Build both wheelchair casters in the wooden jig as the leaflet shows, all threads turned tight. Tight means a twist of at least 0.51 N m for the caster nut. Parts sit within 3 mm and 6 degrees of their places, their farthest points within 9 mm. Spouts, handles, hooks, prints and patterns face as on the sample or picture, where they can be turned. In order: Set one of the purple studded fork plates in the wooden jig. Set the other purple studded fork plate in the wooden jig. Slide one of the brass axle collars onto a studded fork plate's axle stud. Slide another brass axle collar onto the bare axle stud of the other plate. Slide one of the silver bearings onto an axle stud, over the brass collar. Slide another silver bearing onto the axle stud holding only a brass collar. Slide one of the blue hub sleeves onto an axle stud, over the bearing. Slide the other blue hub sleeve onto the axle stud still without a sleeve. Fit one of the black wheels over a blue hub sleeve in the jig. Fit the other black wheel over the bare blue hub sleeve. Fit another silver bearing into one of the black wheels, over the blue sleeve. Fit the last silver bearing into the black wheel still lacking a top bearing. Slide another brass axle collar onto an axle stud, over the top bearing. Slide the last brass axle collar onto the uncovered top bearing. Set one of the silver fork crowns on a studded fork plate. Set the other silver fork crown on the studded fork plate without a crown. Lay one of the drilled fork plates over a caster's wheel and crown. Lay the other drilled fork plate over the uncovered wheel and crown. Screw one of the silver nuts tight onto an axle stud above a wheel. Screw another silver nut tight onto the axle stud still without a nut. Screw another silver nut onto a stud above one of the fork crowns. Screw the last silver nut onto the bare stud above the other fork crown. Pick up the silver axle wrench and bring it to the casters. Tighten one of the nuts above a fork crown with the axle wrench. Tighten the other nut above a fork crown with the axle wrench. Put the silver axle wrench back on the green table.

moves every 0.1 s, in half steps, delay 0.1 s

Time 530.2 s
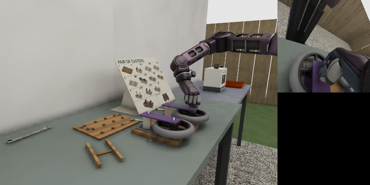C512 R560557441500600501526500403003t514526590i516548592m505537559r492533553l482533548e603487487

R500500500500608502500
R500500500500594502500t501506497i501493496m500500498r500500498l500500498e550472526
R502500500498580500500e531476513
R502500500498566500500e521476506
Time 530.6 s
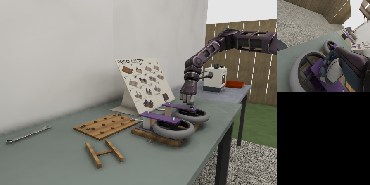C512 R560557442500600501456501410003t514526590i516548592m505537556r492533550l482533546e616483495

R502500498500556500500t501506498m500500498r500501498l500501498e510478501
R504500498500550500500e515496507
R504500496498548500500e519528514
R504500498500552500500m500501498r499501499l500501499
